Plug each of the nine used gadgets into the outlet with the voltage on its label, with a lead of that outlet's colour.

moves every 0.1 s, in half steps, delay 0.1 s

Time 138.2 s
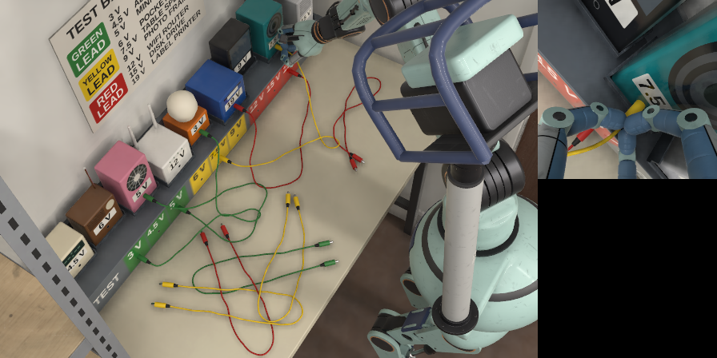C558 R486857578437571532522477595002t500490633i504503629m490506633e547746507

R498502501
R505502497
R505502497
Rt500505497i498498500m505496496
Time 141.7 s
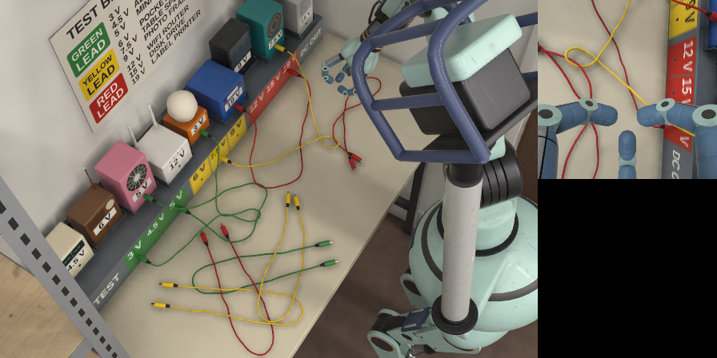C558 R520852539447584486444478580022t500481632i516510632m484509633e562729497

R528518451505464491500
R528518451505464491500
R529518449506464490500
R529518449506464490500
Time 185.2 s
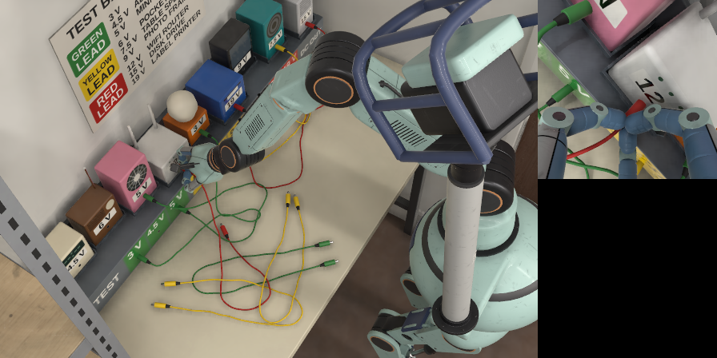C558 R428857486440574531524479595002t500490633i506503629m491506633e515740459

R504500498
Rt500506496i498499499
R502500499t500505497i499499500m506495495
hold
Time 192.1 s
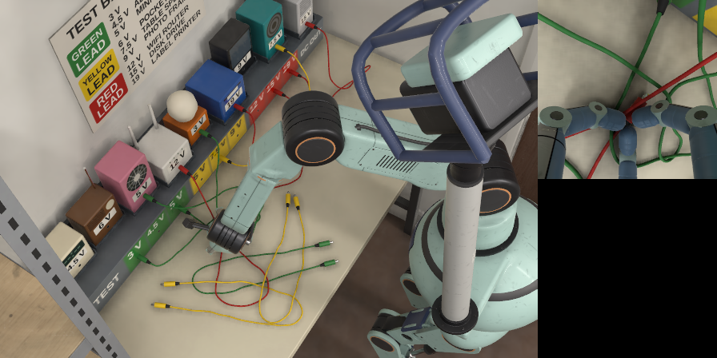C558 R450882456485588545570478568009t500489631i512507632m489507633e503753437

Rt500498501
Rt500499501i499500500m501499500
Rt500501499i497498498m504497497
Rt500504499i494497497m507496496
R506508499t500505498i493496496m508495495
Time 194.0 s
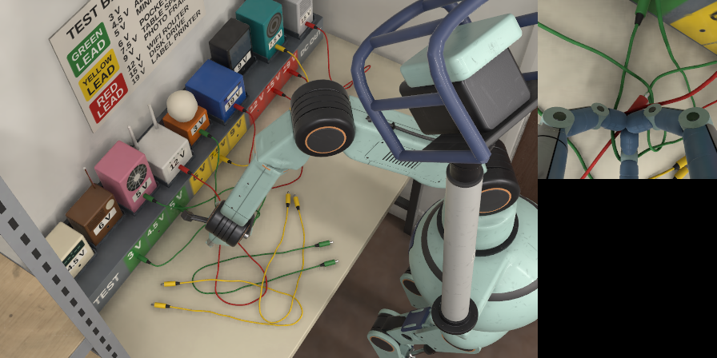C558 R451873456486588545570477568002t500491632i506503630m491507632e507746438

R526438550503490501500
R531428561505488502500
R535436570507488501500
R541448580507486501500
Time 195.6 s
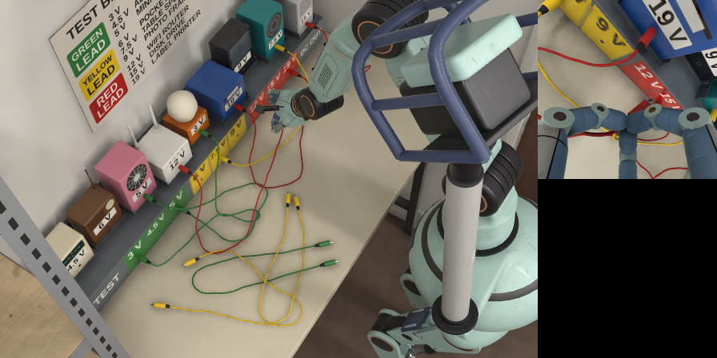C558 R483854526458577547539468587002t500491632i506504630m491506632e537727475

hold
hold
R500500500
hold
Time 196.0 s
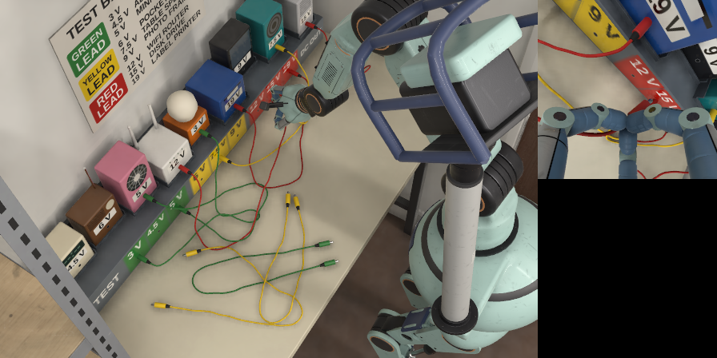C558 R484855528456577547537468587002t500491632i506504630m491506632e538727476

R498500501
R499500503
R499500503
hold
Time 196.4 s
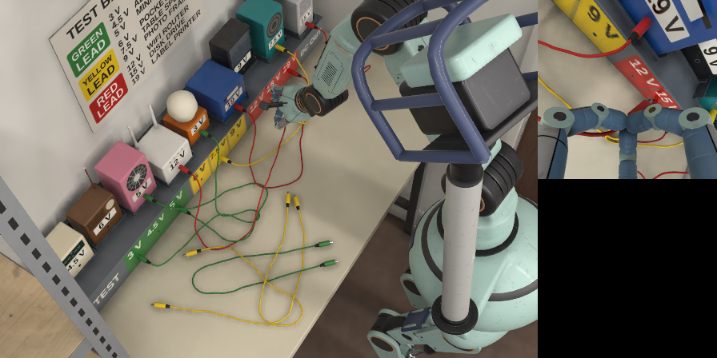C558 R484855529456577547537468587002t500491632i506504630m491506632e537727477

hold
R504490505501492502500
R507488510501482502500
R511518513501476502500
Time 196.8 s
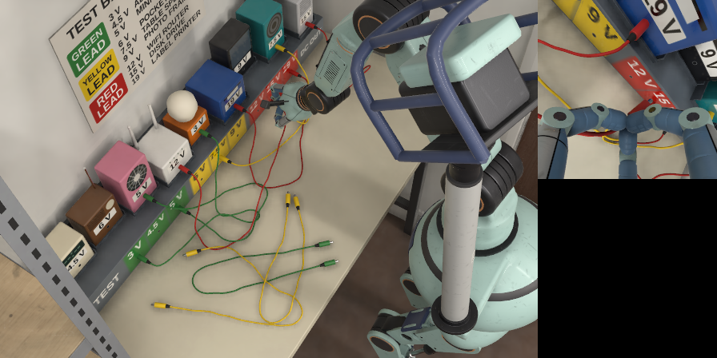C558 R484854529454576545534468588002t500491632i506504630m491506632e538727477

R507552514501470502500
R497568517502468504500
R489568519502470504500
R484560517501476502500t500505497i497498498m506496496
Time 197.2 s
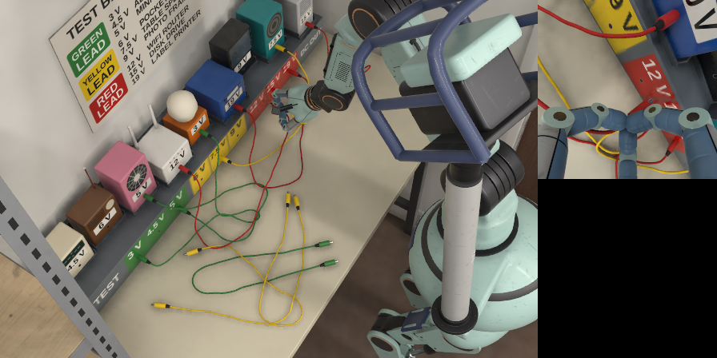C558 R484865533444575535514467593002t500491632i506504630m491506632e537734487

R479552517501482502500i496498498
R479540517501490502500
R484530512m507495495
R490516507i497498498m506496496
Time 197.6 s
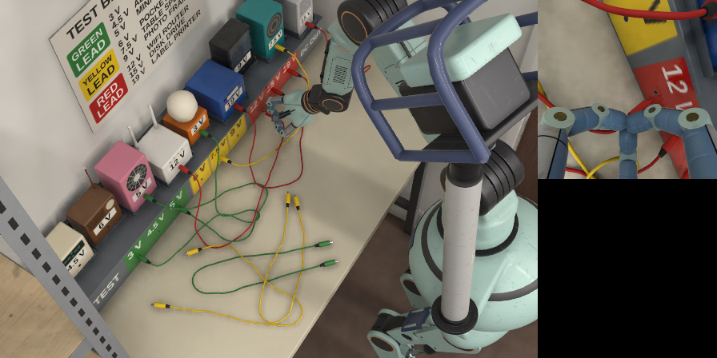C558 R479876536440574529504467594001t500491632i506504630m491506632e532746497

Rt500504498i498498499m505496497
R500500500
hold
Ri497498498m505496496
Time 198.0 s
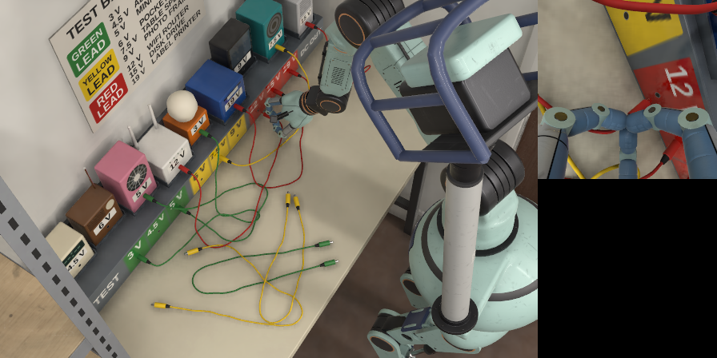C558 R479876536440574529504467594001t500491633i506504631m491506633e532747497

R496496502502498504500
R491494504503496507500
R490498507
R491504509
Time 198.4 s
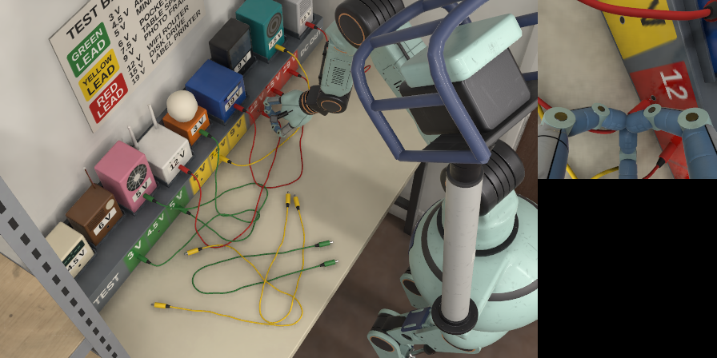C558 R478876537437572529504465594001t500491633i506504631m491506633e532747497

R491504509
R490500507
R487498506
R483500510t500505497m506496496
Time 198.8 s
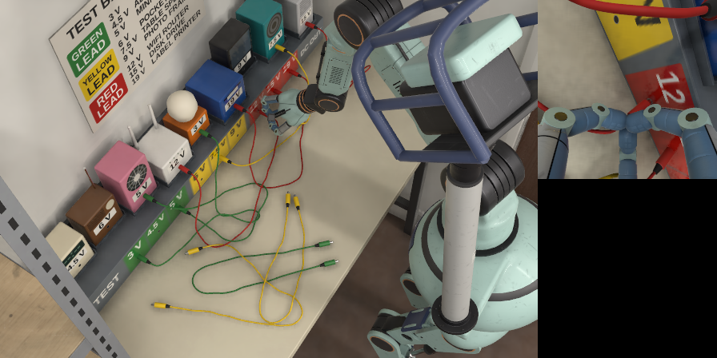C558 R476876539437572529504465594001t500491633i506503631m491505633e531749498

R482500513t500506496i496498497m507496495
R480498514t500507496i495497497
R485500510
hold
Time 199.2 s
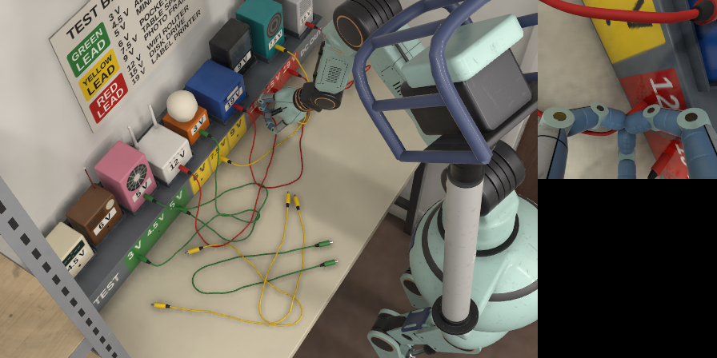C558 R474876540437572529504466594001t500490633i505503630m490505633e531749498

R498500501m509496494
R505500496
R506502495
Rt500506496i497497498m508496495
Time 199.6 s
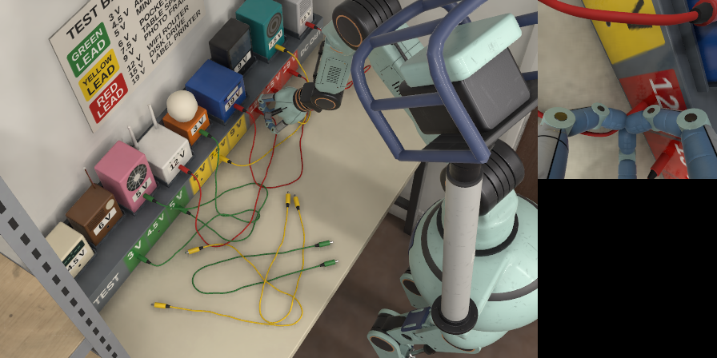C558 R474876540437572529504465594001t500491633i505504631m490506633e531749498

Ri497498498m507495495
R502500499i497497497m507495494
Rt500506496i496497497m507494494
Rt500502497i500499499m504496496
Rt500495499i506503501m497500498
Rt500490500i511505502m493503499
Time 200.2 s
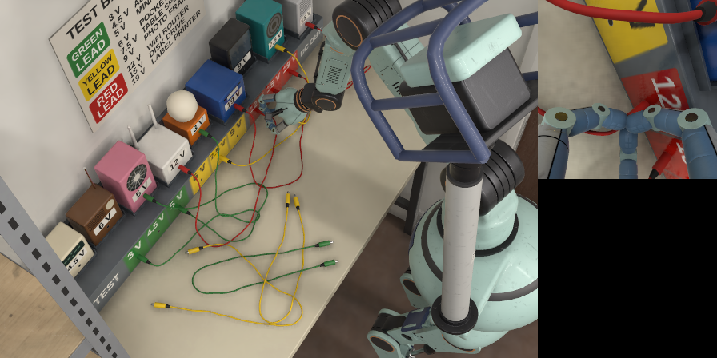C558 R474876539437572529504465594001t500491633i505504631m491506633e531749498

Rt500489500i511506502m492504500
Rt500493500i507504501
Rt500498500
Rm499500500
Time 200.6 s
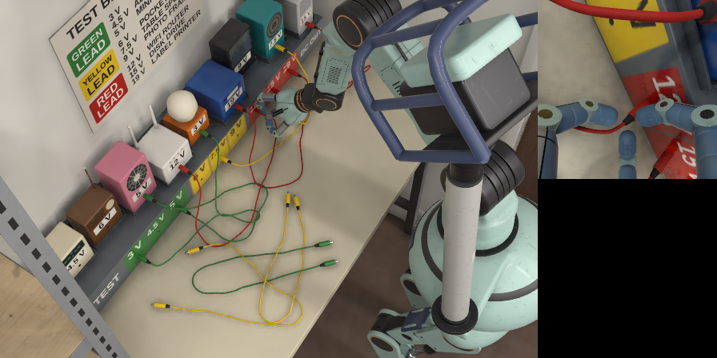C558 R475876539437572529504465594022t500480632i516509632m484510633e531749498

hold
R504500498
R505498497
R506492495
R510484493
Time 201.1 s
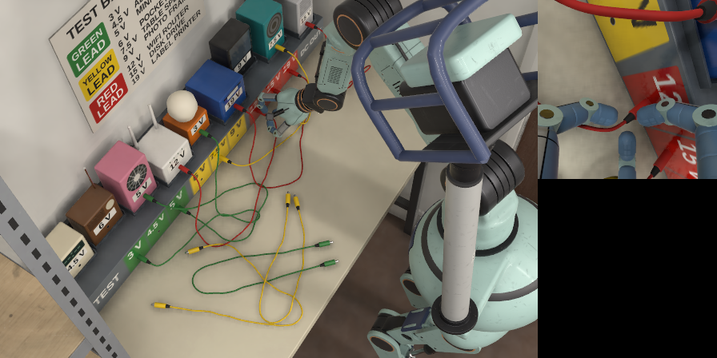C558 R475876539437572529504465594022t500481633i516510632m483509633e531749498

R517472490
R523460483
R518456467500496500500
R508452452499494498500
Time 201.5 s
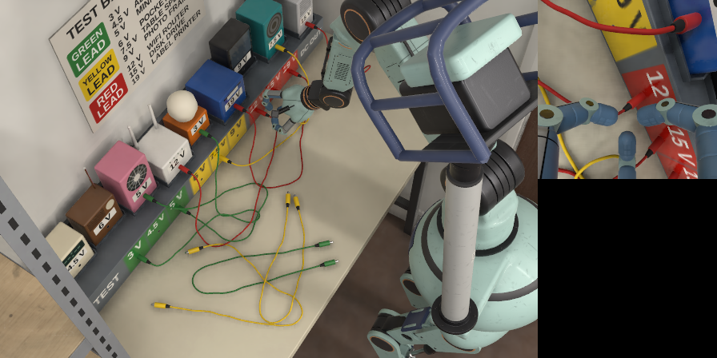C558 R479869536437572529504465594022t500481633i516510632m483509633e534743495

R500448436498490496500
R496444422498484496500
R487452413497480495500
R475464410497478495500
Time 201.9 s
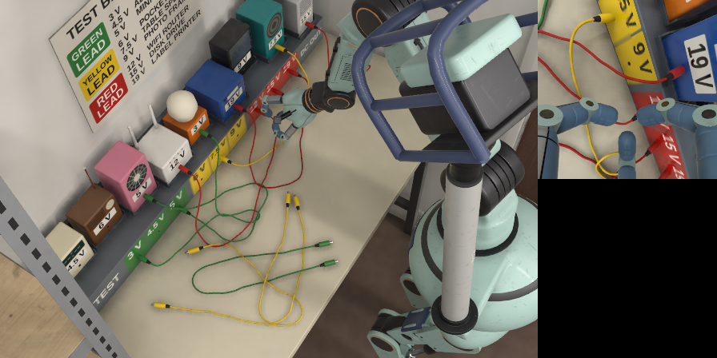C558 R479857521436573523494466594022t500481633i516510632m483509633e539731485

R462478407497478495500
R453490407497478495500
R446496406497476495500
R445500409499476494500
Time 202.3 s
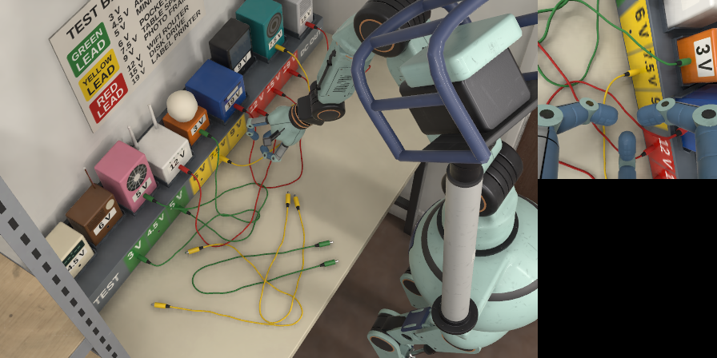C558 R470853500436576511478468592022t500481633i516510632m483509633e538726474

R447500408499474494500
R448500410497476495500
R446500410499476494500
R446500410500476496500
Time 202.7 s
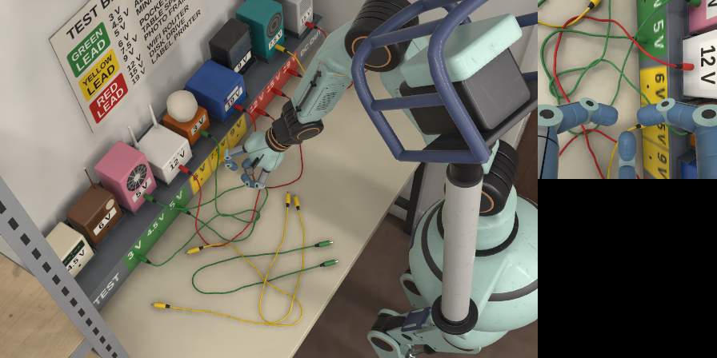C558 R457853477440580499458470585022t500481633i516510632m483509633e532726464

R447500408500476496500
R448504410500478496500
R448520414500478496500
R453538425500478496500
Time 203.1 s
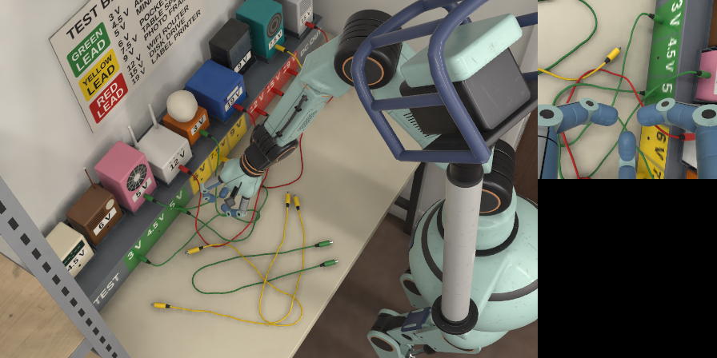C558 R445855457444582489443471577022t500481633i516510632m483509633e525729457

R466558447500482496500
R480572472498486496500
R489568487499488498500
R494556496500492500500
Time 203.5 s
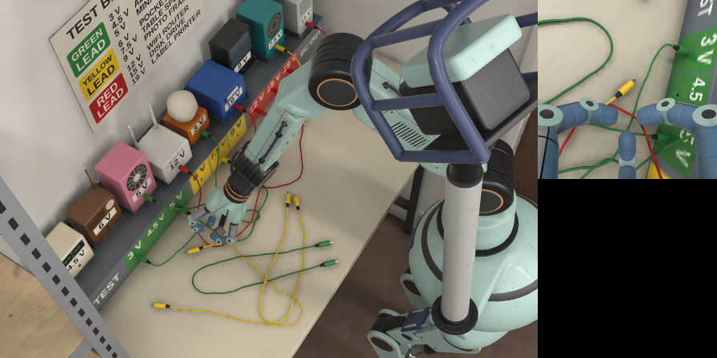C558 R440868449448584483434473570022t500481633i516510632m483509633e516737455

R498530501
hold
hold
hold
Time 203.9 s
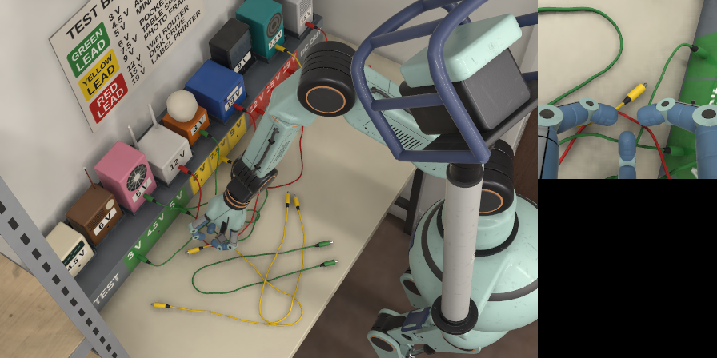C558 R440873449448584482432473568022t500481633i516510632m483509633e511743456

R500500500
R491506495
R475514490
R464520486
R462522485
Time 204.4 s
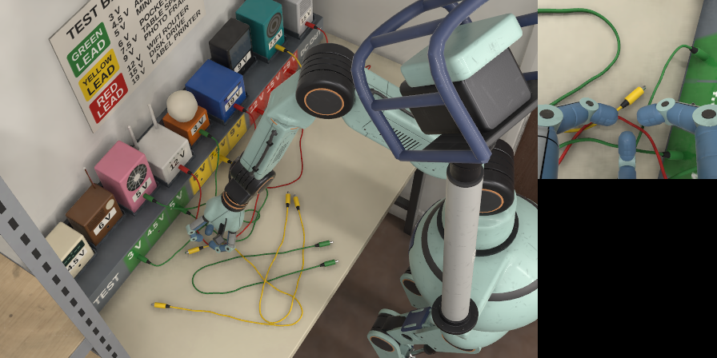C558 R437874448448584482432473568022t500481633i516510632m483509633e510745456

R471524490
R485526496
R497524499
R500518500
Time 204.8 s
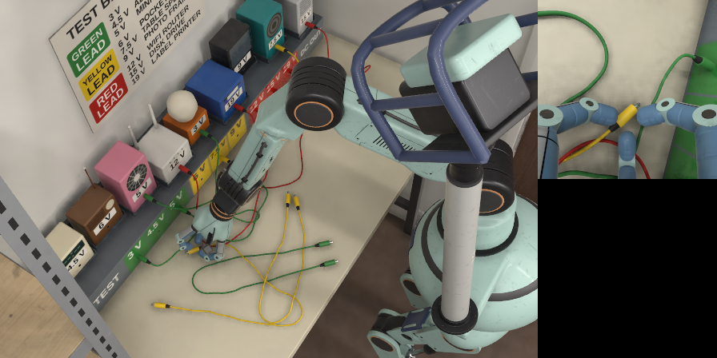C558 R431880446448584482432473568022t500481633i516510632m483509633e505752455

R503512501
R506506504
R509506505
R509504505
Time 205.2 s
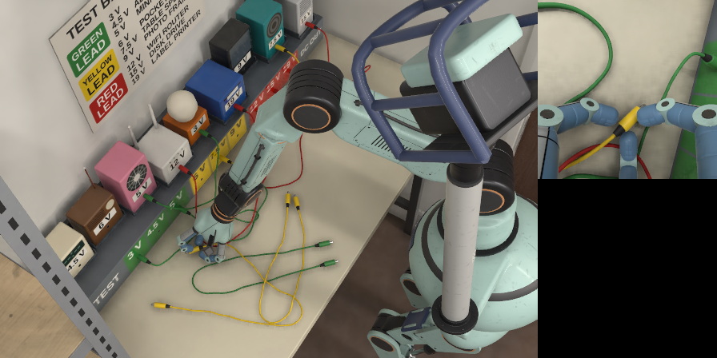C558 R432882446448584482432472568021t500482632i516510632m485511632e504753455

R507506505m498498501
Rm497498501
R504508503t500498500
Rt500497501
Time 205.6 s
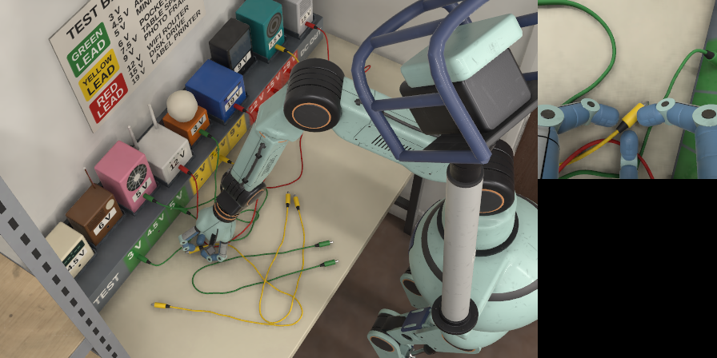C558 R433882446448584482433473569020t500482631i516510632m486510632e504752455

Rt500504501i496497500m502496501
hold
Rt500504501m503496501
R499508503t500504500i496498500m503495500
Rt500504500i496498500m504495500
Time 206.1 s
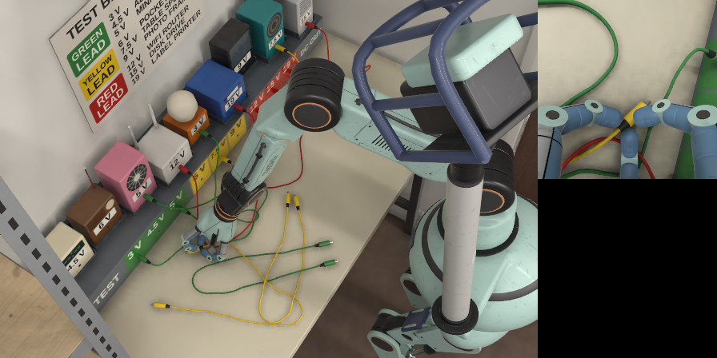C558 R433882446448584482432473569014t500486633i513507632m488510633e505752455

Rt500504500i500501500m504495499
Rt500504500i500501500m504495499
Rt500499500m500498499
Rt500501498i496498498m503496497
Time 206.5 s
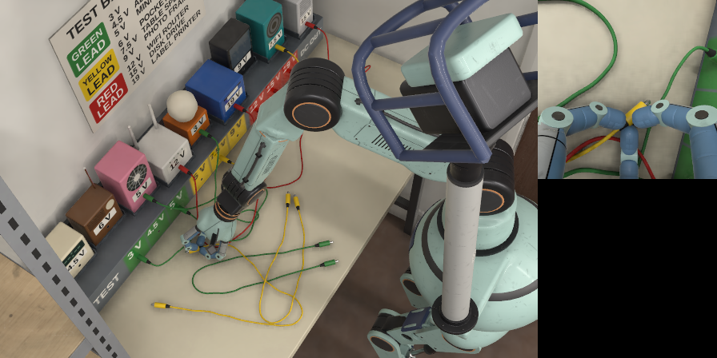C558 R433882447448584482432472568008t500490633i513507632m491508634e504753455

Rt500503498i494497498m505495496
R499500498
R501490497i495497498
R501480497i496498498m505495496
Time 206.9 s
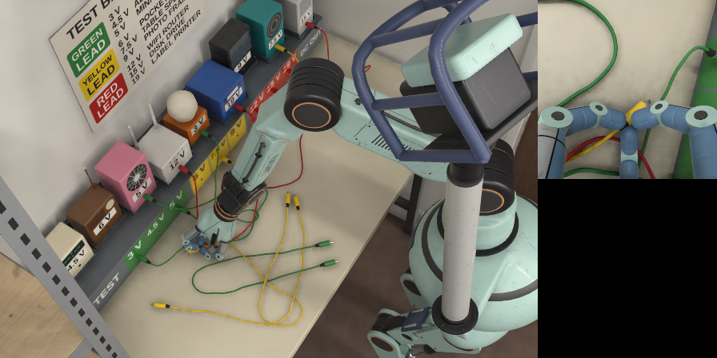C558 R433882447448584483432472568007t500490633i510506631m491508633e505752455

R500474500t500505497i497498498m506494495
R501470502t500504497i498499499m505495496
R501464502
R500470500m505495496
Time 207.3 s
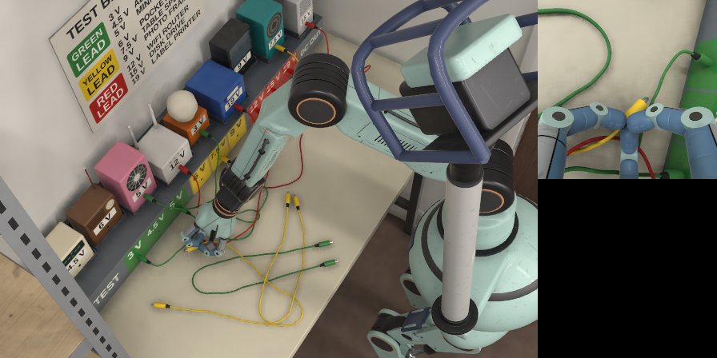C558 R433877447448584482432472568003t500490633i507504629m492507633e507748455

hold
R500498500
R500500500
hold
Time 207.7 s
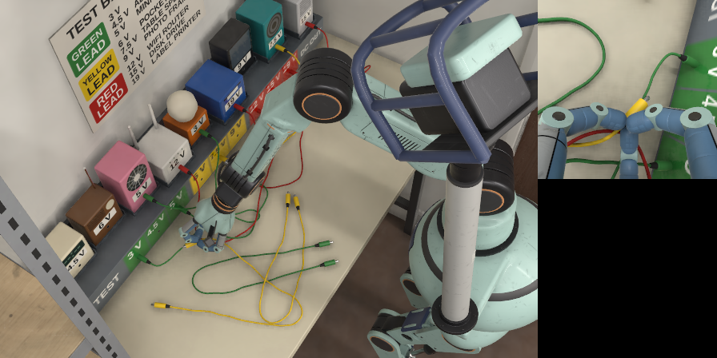C558 R433873447448584482432473568003t500490632i507504629m492507633e509745455

hold
hold
R501500497
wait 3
R503476507499516503500
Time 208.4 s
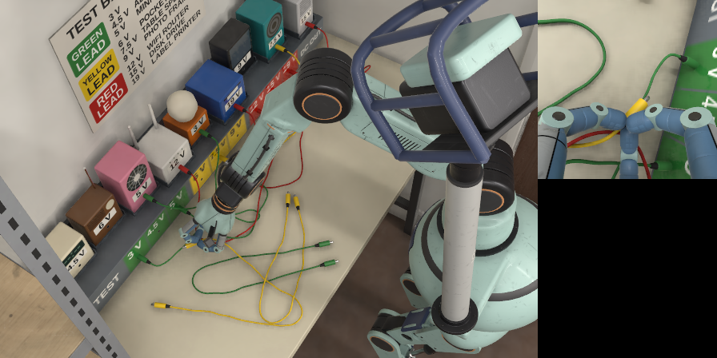C558 R433873446448584482432473568003t500490632i507504629m492507633e509745455

R508450516498532505500
R511442519500536504500
R512444521500536504500t500505497i498499500m506494495
R515450526500538504500i498498499m507494494
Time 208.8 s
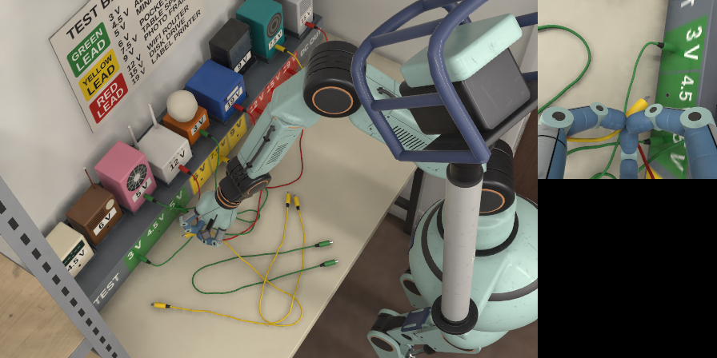C558 R435864449443582492447471580003t500490632i507504629m492507633e514738453

R518458533501538506500t500506496i497498499
R522466541501536506500
R526472550501538506500t500505497i498499500m506494495
R529482555501538506500t500506496i498499499m507494494
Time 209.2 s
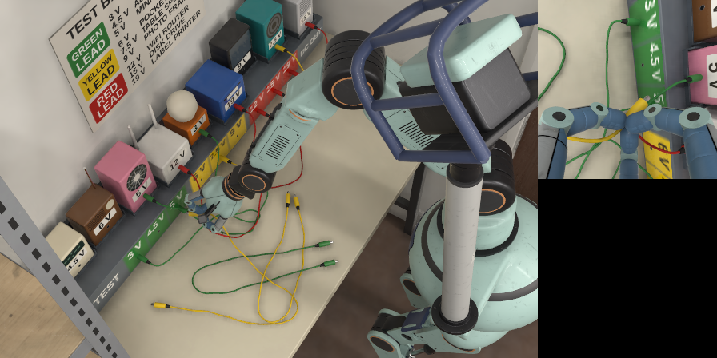C558 R439855457440579508472470591002t500490633i506503629m492507633e522731451

R531492561503538505500
R533508569503538505500
R528524573503538505500
R515552568504534503500
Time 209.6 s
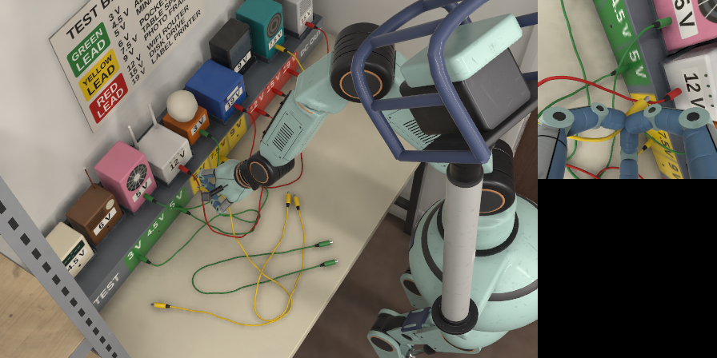C558 R445853471441577526500468595002t500490633i506503629m492507633e524729452

R501576557504528503500
R489582536504518503500
R482578522501512502500
R482564513501506502500
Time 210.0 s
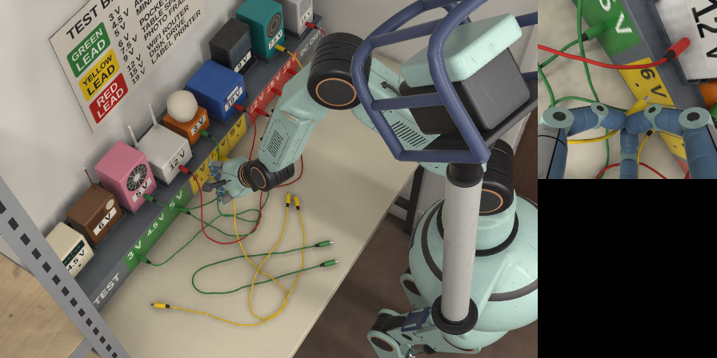C558 R446867483446575539520467592002t500490633i506503629m492507633e514740456

R486548509
R493526503
Rt500504497i499500500m506495495
hold
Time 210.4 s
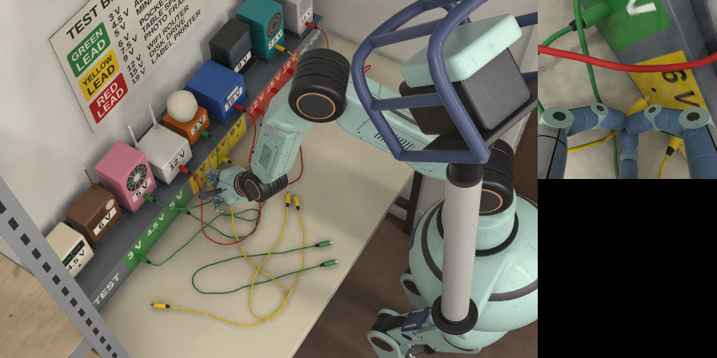C558 R443877485447574540523467591002t500490633i506503629m492507633e507749458

Rm506495496
R498500501
R493498503
R487498506500502500500
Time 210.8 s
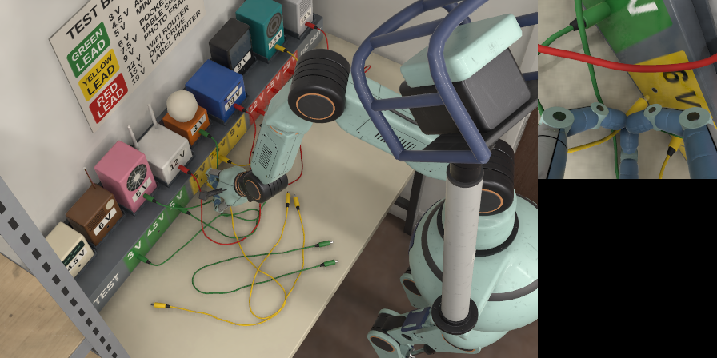C558 R443877485446574540523467591002t500490633i506503629m492507633e507749458

R487502511
R490504511
R491498509
R490492507
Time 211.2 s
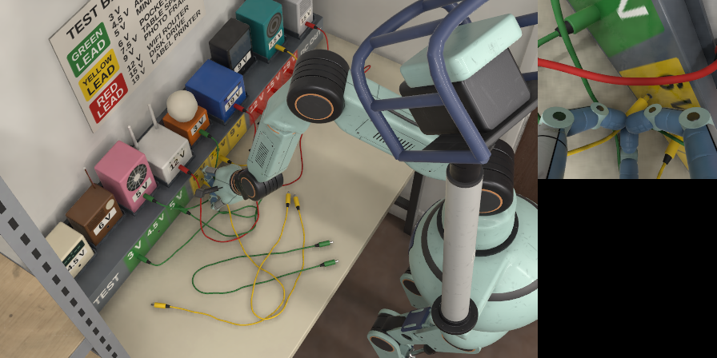C558 R441878487447574541523467591002t500490633i506503629m492507633e506750459

R488492508t500505497i498499500m506494495
R486496509t500506497i498499499m507494494
R485498510t500507496i497498498m508494493
R483498510
